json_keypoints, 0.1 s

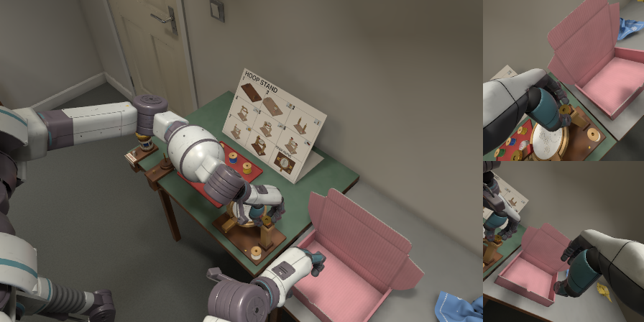R 667 -325 323, 34 3 -94, 88 34 33, 56, tips 21 20 153, 30 96 155, 6 96 154. L 703 -62 183, 1 0 -100, -99 -11 -1, 24, tips 22 -35 153, 33 -79 155, 9 -79 155. Base. Camera 430 -628 1164, 22 62 -75, 93 -36 -3
{"right": {"points": [625.8, -327.9, 436.1, 633.3, -337.5, 310.9, 700.0, -311.8, 335.8], "thumb": [21.5, 20.0, 153.4], "index": [29.6, 96.0, 154.8], "middle": [5.9, 96.2, 154.5]}, "left": {"points": [701.8, -61.5, 303.3, 681.7, -64.2, 183.0, 725.2, -59.2, 183.6], "thumb": [21.8, -34.9, 153.3], "index": [33.5, -79.4, 154.5], "middle": [8.9, -78.8, 154.9]}, "base": [0.0, 0.0, 0.000]}

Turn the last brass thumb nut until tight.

{"right": {"points": [625.8, -327.9, 436.3, 633.4, -337.4, 311.1, 699.8, -311.9, 335.9], "thumb": [21.5, 20.2, 153.4], "index": [29.6, 96.2, 154.8], "middle": [5.9, 95.7, 154.5]}, "left": {"points": [702.6, -60.5, 302.3, 689.8, -57.1, 182.1, 717.6, -63.4, 182.4], "thumb": [21.8, -41.9, 151.3], "index": [33.5, -78.4, 153.5], "middle": [8.9, -74.8, 152.9]}, "base": [0.0, -0.1, 0.000]}
